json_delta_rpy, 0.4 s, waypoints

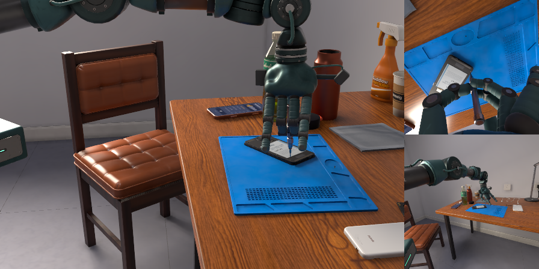R 672 479 69, 7 -3 -100, 34 -94 5, 0, tips 0 -10 127, 35 104 128, 12 6 130, -12 6 130, -35 89 140. Camera 1051 -299 404, -57 73 -37, 79 61 -1

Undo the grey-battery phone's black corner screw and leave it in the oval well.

{"arm": {"position": {"x": -0.1, "y": -0.2, "z": -3.1}, "rotation": {"roll": -0.1, "pitch": 0.0, "yaw": 0.2}, "thumb": {"thumb_x": 0.0, "thumb_y": 3.2, "thumb_z": -1.8}, "index": {"index_x": 0.0, "index_y": 0.1, "index_z": -0.1}, "middle": {"middle_x": 0.0, "middle_y": -2.6, "middle_z": -1.3}, "ring": {"ring_x": 0.0, "ring_y": -3.2, "ring_z": -1.2}, "little": {"little_x": 0.0, "little_y": 1.9, "little_z": -1.4}}}
